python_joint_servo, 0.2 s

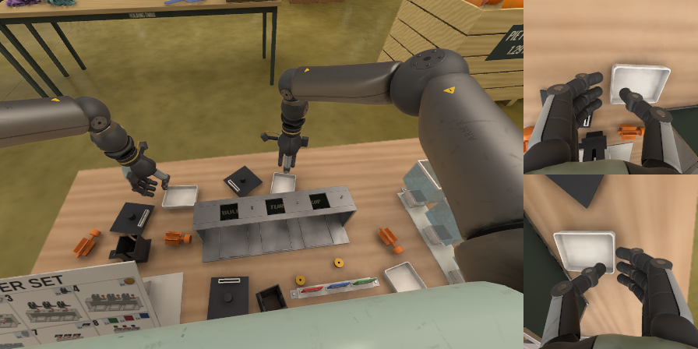R joints 95 17 -121 66 -68 23 155, 602 -156 64, -14 4 -99, 96 -24 -14, 15, tips 0 -16 142, 23 16 145, 0 16 145, -23 16 145. L joints 101 42 -127 87 -56 15 -139, 569 288 63, -1 -13 -99, -8 -99 14, 25, tips 0 22 145, 23 -20 147, 0 -20 147, -23 -20 147. Torso joints 694. Base. Camera 130 -8 672, 59 -7 -80, -12 -99 0
right.servo_j([1.654, 0.290, -2.110, 1.160, -1.179, 0.400, 2.712])
right.gripper.move(0.015)
right.move_thumb(0.000, -0.016, 0.142)
right.move_index(0.023, 0.016, 0.145)
right.move_middle(0.000, 0.016, 0.145)
right.move_ring(-0.023, 0.016, 0.145)
left.servo_j([1.763, 0.736, -2.217, 1.525, -0.969, 0.266, -2.418])
left.gripper.move(0.025)
left.move_thumb(0.000, 0.022, 0.145)
left.move_index(0.023, -0.020, 0.147)
left.move_middle(0.000, -0.020, 0.147)
left.move_ring(-0.023, -0.020, 0.147)
torso.move(0.694)
base.move(0.000, 0.000, 0.000)

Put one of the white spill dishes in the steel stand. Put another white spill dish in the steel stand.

right.gripper.move(0.024)
right.move_thumb(0.000, -0.022, 0.145)
right.move_index(0.023, 0.020, 0.147)
right.move_middle(0.000, 0.020, 0.147)
right.move_ring(-0.023, 0.020, 0.147)
left.move_index(0.023, -0.021, 0.147)
left.move_middle(0.000, -0.021, 0.147)
left.move_ring(-0.023, -0.021, 0.147)
